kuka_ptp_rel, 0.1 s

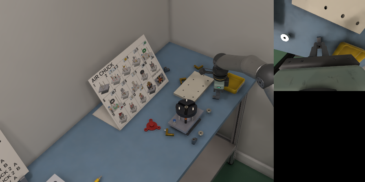R joints 3 49 -9 74 7 57 -58, 667 -84 27, 0 0 -100, 72 -70 0, 14. Torso joints 494. Base. Camera -197 790 1256, 64 -31 -70, -51 -85 -9

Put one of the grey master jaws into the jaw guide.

PTP_REL {A1 0.01, A2 -0.64, A3 -0.02, A4 -0.18, A5 -0.12, A6 0.81, A7 0.06}
GRIP(6.4)
